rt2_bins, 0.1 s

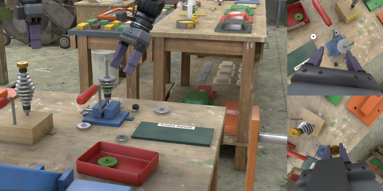R 345 -303 232, 0 0 -100, -73 -68 0, 27. L 314 -35 168, 37 -34 -86, -68 -74 0, 70. Base. Camera 1508 345 513, -91 -24 -33, -25 97 0

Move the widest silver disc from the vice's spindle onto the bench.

0 128 128 128 128 128 128 255 130 117 123 128 128 125 65 128 128 128
